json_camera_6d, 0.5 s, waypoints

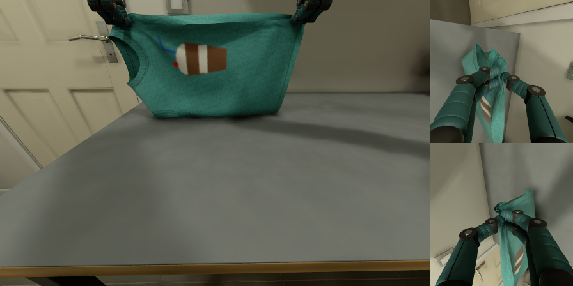R 181 -274 301, -1 27 96, 0 96 -27, 0, tips 0 -3 144, 12 8 146, -12 8 146. L -195 -266 296, -1 28 96, -1 -96 28, 0, tips 0 7 146, 12 -9 147, -12 -10 147. Base. Head 0 32. Camera 161, 0 -85 -52
{"right": {"position": [0.181, -0.274, 0.301], "rotation": [1.000, 0.004, 0.013, -0.001, 0.961, -0.275], "gripper": 0.000, "thumb": [0.000, -0.003, 0.144], "index": [0.012, 0.008, 0.146], "middle": [-0.012, 0.008, 0.146]}, "left": {"position": [-0.195, -0.266, 0.296], "rotation": [-1.000, 0.010, -0.018, -0.015, -0.959, 0.284], "gripper": 0.000, "thumb": [0.000, 0.007, 0.146], "index": [0.012, -0.009, 0.147], "middle": [-0.012, -0.010, 0.147]}, "base": [0.000, 0.000, 0.000], "head": [0.001, 0.550]}

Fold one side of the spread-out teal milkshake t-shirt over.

{"right": {"position": [0.182, -0.212, 0.291], "rotation": [1.000, 0.000, 0.011, 0.004, 0.926, -0.379], "gripper": 0.000, "thumb": [0.000, 0.022, 0.129], "index": [0.012, -0.011, 0.136], "middle": [-0.012, -0.012, 0.136]}, "left": {"position": [-0.194, -0.205, 0.284], "rotation": [-1.000, 0.006, -0.015, -0.012, -0.923, 0.385], "gripper": 0.000, "thumb": [0.000, -0.021, 0.129], "index": [0.012, 0.014, 0.135], "middle": [-0.012, 0.012, 0.136]}, "base": [0.000, 0.000, 0.000], "head": [-0.002, 0.548]}
